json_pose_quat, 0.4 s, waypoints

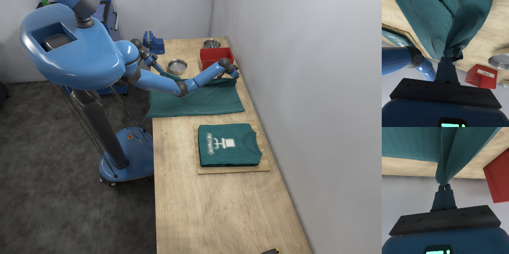R 786 -399 968, 64 -12 -76, 19 98 0, 3. L 363 -86 1050, 32 -64 -69, 73 64 -26, 2. Base. Camera -282 -1025 1991, 41 41 -81, 73 -68 3
{"right": {"position": [0.786, -0.399, 0.968], "rotation": [0.349, 0.090, 0.932, -0.031], "gripper": 0.003}, "left": {"position": [0.363, -0.086, 1.050], "rotation": [0.290, 0.335, 0.857, -0.263], "gripper": 0.002}, "base": [0.000, 0.000, 0.000]}

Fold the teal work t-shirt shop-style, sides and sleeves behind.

{"right": {"position": [0.787, -0.402, 0.969], "rotation": [0.348, 0.094, 0.932, -0.033], "gripper": 0.004}, "left": {"position": [0.347, -0.089, 1.034], "rotation": [0.267, 0.341, 0.859, -0.274], "gripper": 0.000}}
